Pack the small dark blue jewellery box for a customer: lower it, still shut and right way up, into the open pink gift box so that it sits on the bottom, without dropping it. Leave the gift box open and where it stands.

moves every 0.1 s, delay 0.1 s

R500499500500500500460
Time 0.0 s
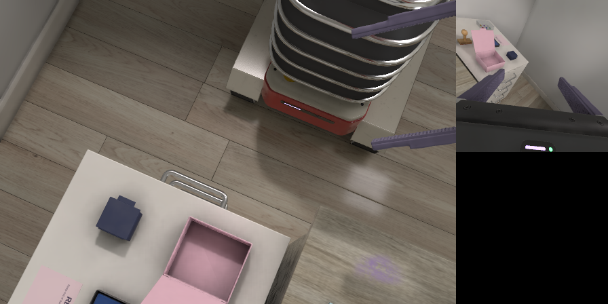C576 R539656308409542496480465591128

R493501499498503499460
R483504496494507497460
R470507493488514494500
R459509490483520491465
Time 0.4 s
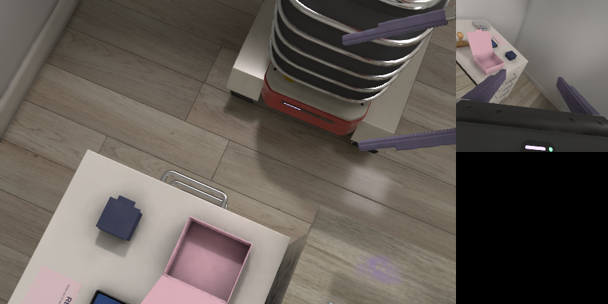C576 R534658306411545500485471595116

R452512489479525488500
R451512488477527487500
R453512488476529487500
R455512487475529487500
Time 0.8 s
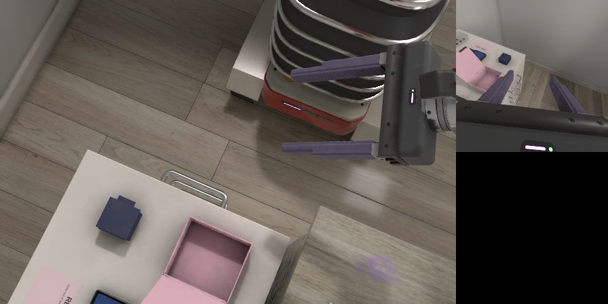C576 R514663302423562515520501598086

R456513487475529487500
R457512487475529487500
R458512487475529487500
R459512486475529487500
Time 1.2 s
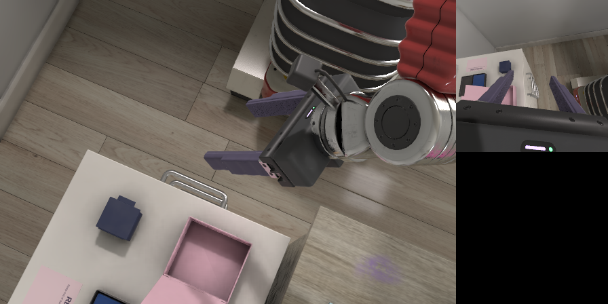C576 R496669296445581519562525575086

R459514485475529487500
R458515484475529487500
R458517483474529487500
R458519482474529487500
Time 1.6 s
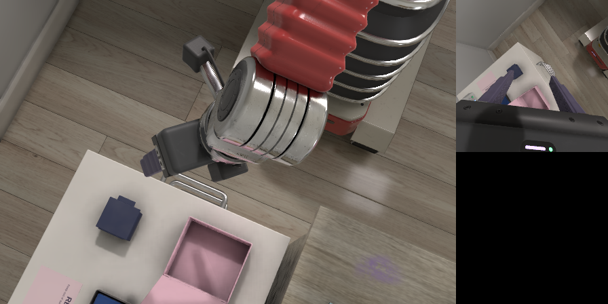C576 R478675290467594506591529530086

R458523481475529488500
R459527481476528488500
R464533482477526488500
R470538483479524490500
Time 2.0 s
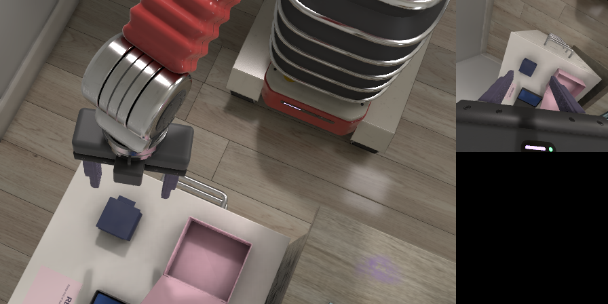C576 R461686282483597482597514481086

R480536486485517493500
R491529491492508497500
R498518496
R501508498
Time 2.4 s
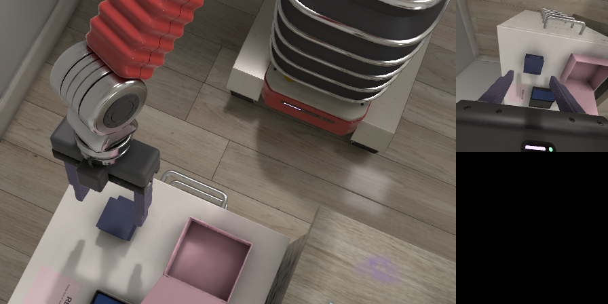C576 R453700277486594469592500460086

hold
R501499500
hold
hold
